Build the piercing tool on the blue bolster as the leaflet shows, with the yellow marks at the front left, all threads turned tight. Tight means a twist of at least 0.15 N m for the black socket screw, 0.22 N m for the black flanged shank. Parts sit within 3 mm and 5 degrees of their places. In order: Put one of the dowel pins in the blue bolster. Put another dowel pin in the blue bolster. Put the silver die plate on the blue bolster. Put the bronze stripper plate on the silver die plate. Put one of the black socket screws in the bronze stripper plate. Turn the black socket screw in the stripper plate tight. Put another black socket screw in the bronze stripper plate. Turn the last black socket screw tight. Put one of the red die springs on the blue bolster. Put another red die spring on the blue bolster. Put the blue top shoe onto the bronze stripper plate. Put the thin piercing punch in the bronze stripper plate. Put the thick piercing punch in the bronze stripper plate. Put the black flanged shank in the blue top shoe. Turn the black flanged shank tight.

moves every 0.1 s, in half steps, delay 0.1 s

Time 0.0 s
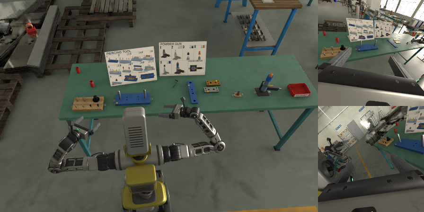C552 R502802472405520525531537588110e594845431 L394794448539527588591502459110e338842397

hold
R500496500 L500496500
R500488500e500488500 L500488500e500488500
R500476500e500478502 L500476500e500476502
R500466500e500466500 L500466500e500466500
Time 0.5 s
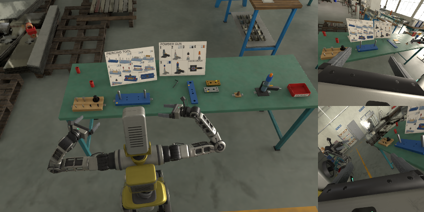C552 R502800472405520525531537588110e594843431 L394792448539527588591502459110e338841397

R500456500e503452494 L500456500e501456494
R500450500e503444494 L500450500e501450494
R500452500e500450498 L500452500e500452498
R500454500e500454500 L500454500e500454500
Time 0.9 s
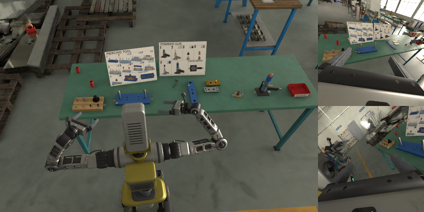C552 R502790472405520525531537588110e595833430 L394782448539527588591502459110e338831396

R500456500e500456502 L500456500e500456500
R500460500e500460500 L500462500e500462500
R500464500e500464500 L500464500e500466500
R500462500e500462500 L500462500e500462500
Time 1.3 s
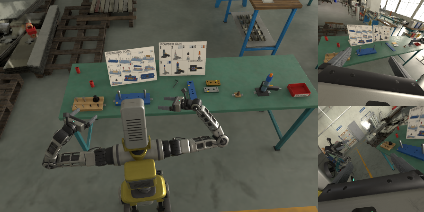C552 R502781472405520525531537588110e595823430 L394773448539527588591502459110e337822396

R500466500e500468502 L500466500e500466502
R500470500e500472502 L500470500e502470502
R500466500e500468502 L500466500e500468502
R500462500e500462500 L500462500e500462500
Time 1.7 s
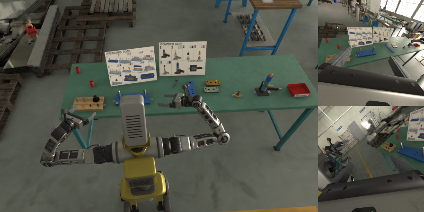C552 R502774472405520525531537588110e594816430 L394765448539527588591502459110e337814396

R500466502e500464500 L500466500e500466500
R500470500e500470500 L500470500e500470500
R500472500e500472500 L500472500e502472502
R500464500e500464500 L500464500e500464500
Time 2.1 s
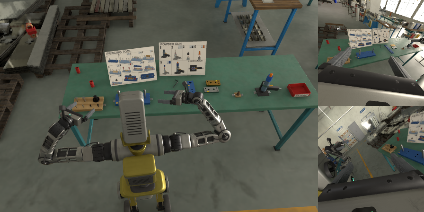C552 R502766472405520525531537588110e595809430 L394758448539527588591502459110e337807396

R500460500e500460500 L500460500e500460500
R500466500e498468502 L500466500e500466502
R500476500e495482508 L500476500e501478508
Le501488506
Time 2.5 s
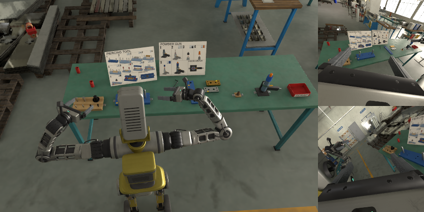C552 R502759472405520525531537588110e594801430 L394750448539527588591502459110e338799396

R500498500 L500498500
hold
hold
hold
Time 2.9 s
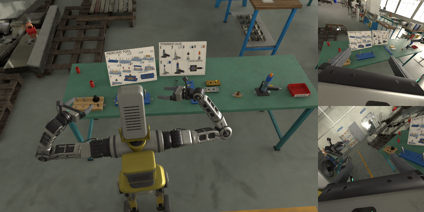C552 R502758472405520525531537588110e594800431 L394750448539527588591502459110e338798397

L506494505502506498460
L511490509504514496460
L519484514507522493460
L524478518507528489463
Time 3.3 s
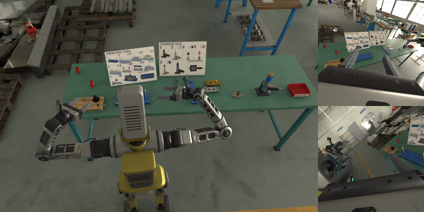C552 R502758472405520525531537588110e594800431 L396748449546524586588501453070e338799397

L526474523509532487500
L524472522511534487500
L520470524513532485500
L517468528514530481500
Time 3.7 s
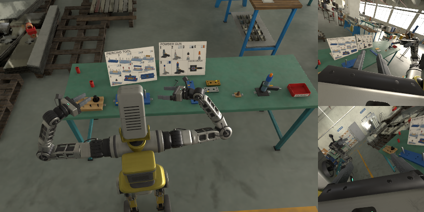C552 R502758472405520525531537588110e594800431 L401742454567513573574497433034e338801399

L511466531514528479500
L505464535514524475500
L494462544517518471500
L483464553517514467500
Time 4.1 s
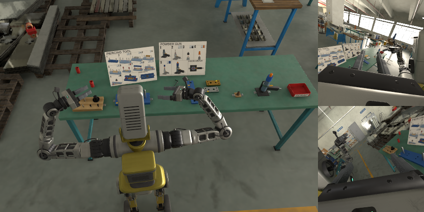C552 R502758472405520525531537588110e594800431 L403735461581493559559494419034e338802401

L474468564513506465500
L465474573511500465500
L456484580509494465500
L448494587507488465500
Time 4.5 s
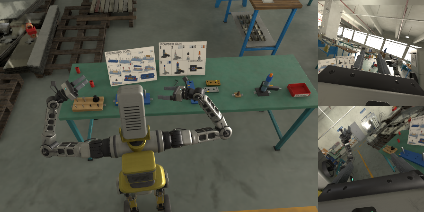C552 R502758472405520525531537588110e594800431 L397729476578467554553488416034e339805407

L443508591503482468500
L441520593499478472500
L441532593494474473500
L441540591492472477500
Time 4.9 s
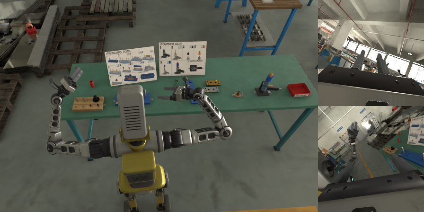C552 R502758472405520525531537588110e594800431 L385731496560450563560476424034e342813415

L442550587488472481500
L444560581485472485500
L447568577483470488500
L449574574481470492500
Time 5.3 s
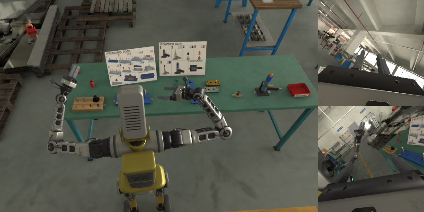C552 R502758472405520525531537588110e594800431 L373743515538450578571461441034e343815416

L454578566480472494500
L454582560480472496500
L455588554478472498500e487444489
L451596550474472500500e492454497
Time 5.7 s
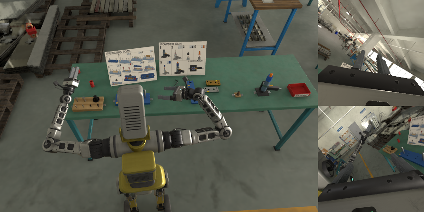C552 R502758472405520525531537588110e594800431 L363760529518461590579451463034e340806413

L454604544472472501500
L456606538470474503500
L463608533469476507500
L466608525469478507500
